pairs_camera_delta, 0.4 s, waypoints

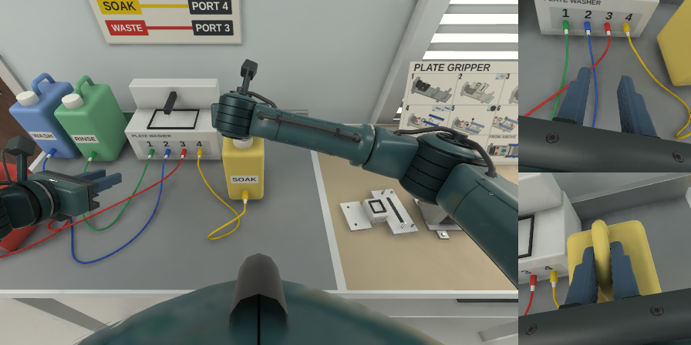R -37 -136 599, -1 -22 97, 100 -1 1, 14. L -310 9 513, 25 -25 93, 96 20 -21, 29. Base. Head 0 48. Camera 581, 0 -67 -74

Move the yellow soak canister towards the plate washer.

R: position x=-43 y=+7 z=-18 rotation rx=+0.6 ry=-0.1 rz=+0.4 grip=-13 | L: position x=+1 y=+1 z=-2 rotation rx=+0.1 ry=+0.0 rz=+0.0 | base forward=+0 left=+0 turn_left=+0.0
